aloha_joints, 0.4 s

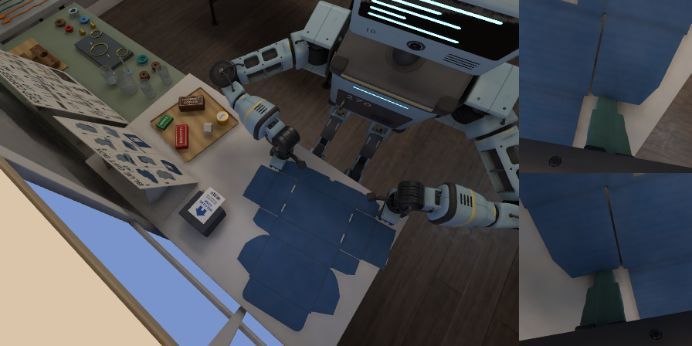R joints 102 51 -90 127 73 -87 -14, 387 -208 12, -1 -4 -100, 100 2 -1, 0. L joints 96 52 -85 129 70 -90 -13, 378 211 12, 1 3 -100, -100 -2 -1, 0. Torso joints 374. Base. Camera 789 -59 915, -34 -21 -92, -50 87 -1
[1.684, 0.912, -1.488, 2.254, 1.224, -1.568, -0.219, 0.00, 1.774, 0.888, -1.579, 2.214, 1.265, -1.527, -0.248, 0.00, 0.374, 0.000, 0.000, 0.000]

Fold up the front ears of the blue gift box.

[1.621, 1.060, -1.404, 2.277, 1.320, -1.320, -0.369, 0.00, 1.717, 1.025, -1.499, 2.233, 1.364, -1.307, -0.393, 0.00, 0.374, 0.000, 0.000, 0.000]
